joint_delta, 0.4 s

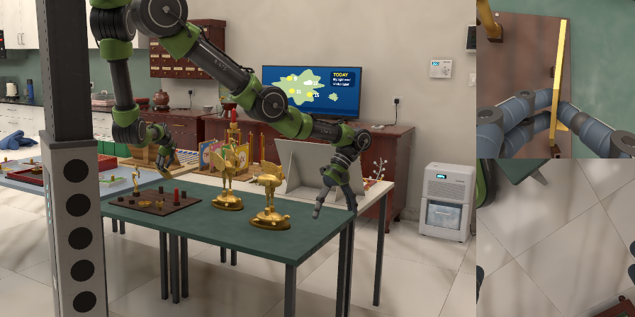R joints 4 46 29 -3 -116 -4, 629 -259 904, 0 0 -100, 100 0 0, 126, tips 0 -75 146, 12 74 147, -12 74 147. L joints 53 9 78 13 -34 136, 405 689 867, -1 40 -91, 90 40 17, 0, tips 0 7 144, 12 -8 146, -12 -8 146. Torso joints 740. Base. Camera -312 -1371 1377, 46 86 -21, 88 -47 1

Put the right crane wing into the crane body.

R500501499500501500500 L427349614753694289500t500482490i500515493m500516492 B500500500
